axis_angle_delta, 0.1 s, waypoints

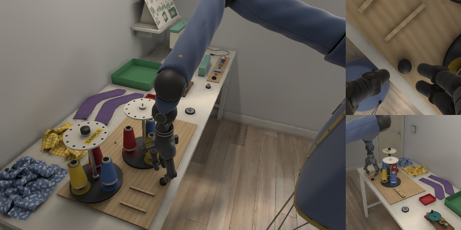R 571 210 827, 0 0 -100, 87 -49 0, 42, tips 0 -33 177, 15 31 178, -15 31 178. Base. Camera 223 684 1503, 45 -67 -58, -81 -58 4

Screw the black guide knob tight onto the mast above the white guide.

position: 0.1 0.0 -2.1; gripper: 4.3; thumb: 0.0 0.0 0.0; index: 0.0 0.1 0.0; middle: 0.0 0.1 0.0
base: -0.1 0.0 0.0
